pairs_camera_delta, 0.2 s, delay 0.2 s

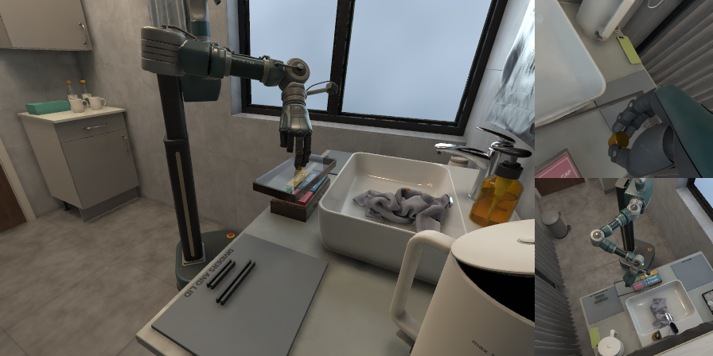R 83 -46 658, -2 91 41, 3 41 -91, 13, tips 17 32 124, 24 60 125, 6 62 126, -10 38 58, -22 42 51. Base. Camera 426, 0 -91 -42

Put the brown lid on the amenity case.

position x=+25 y=-37 z=+92 rotation rx=+0.7 ry=-0.7 rz=+0.5 grip=-13 thumb thumb_x=+1 thumb_y=+15 thumb_z=-5 index index_x=+0 index_y=-6 index_z=-2 middle middle_x=+0 middle_y=-8 middle_z=-3 ring ring_x=+0 ring_y=+0 ring_z=+0 little little_x=+0 little_y=+0 little_z=+0 | base forward=+0 left=+0 turn_left=+0.0
